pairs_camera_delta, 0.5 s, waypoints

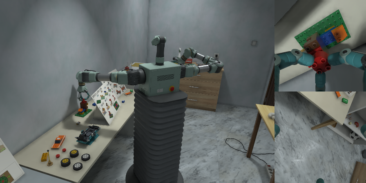R 365 -218 1950, -50 62 60, 32 -51 80, 142, tips 0 -82 147, 71 41 147, -71 41 147. L -516 81 1860, -2 93 36, -34 33 -88, 26, tips 0 22 132, 17 -10 132, -18 -10 132. Base. Camera 901, 2 -93 -37

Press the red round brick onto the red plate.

R: position x=+0 y=+0 z=-1 rotation rx=+0.0 ry=+0.0 rz=+0.1 middle middle_x=+0 middle_y=+0 middle_z=+0 | L: position x=+2 y=-1 z=+7 rotation rx=+0.2 ry=+0.0 rz=+0.1 grip=-15 thumb thumb_x=+0 thumb_y=-12 thumb_z=-7 index index_x=-17 index_y=+10 index_z=-13 middle middle_x=+17 middle_y=+9 middle_z=-12 | base forward=+0 left=+0 turn_left=+0.0
